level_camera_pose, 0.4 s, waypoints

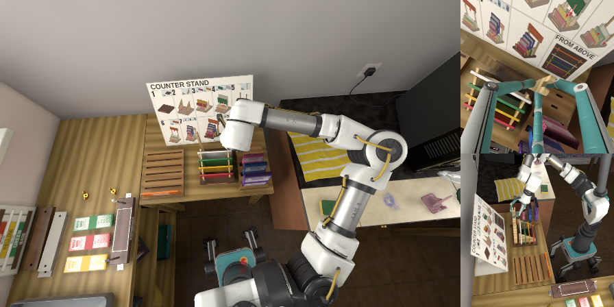R -11 713 355, -11 90 43, 99 8 9, 4, tips 0 -9 199, 6 6 198, -6 6 198. Camera 891, 0 93 37, 100 0 0
R497678339489590543599508509004t500500500i500500500m500500500

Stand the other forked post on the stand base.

R497680339489590543599508509000t500509497i494495497m505495497
